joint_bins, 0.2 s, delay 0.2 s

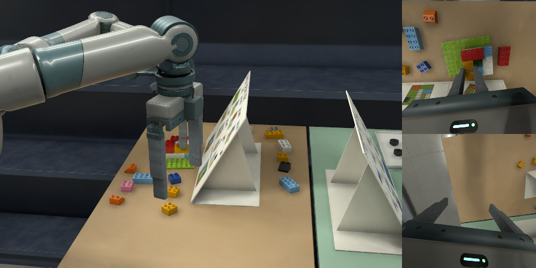R joints 110 5 -97 56 -70 97 -129, 713 -5 1131, 0 0 -100, 0 100 0, 128. L joints 55 97 -68 112 88 -76 42, 388 611 877, 0 0 -100, -43 90 0, 25. Torso joints 680. Base. Camera 1147 -775 1604, -41 82 -40, 90 44 -2

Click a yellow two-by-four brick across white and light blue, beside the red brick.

128 128 128 128 128 128 128 255 128 128 128 128 128 128 128 79 128 128 128 128
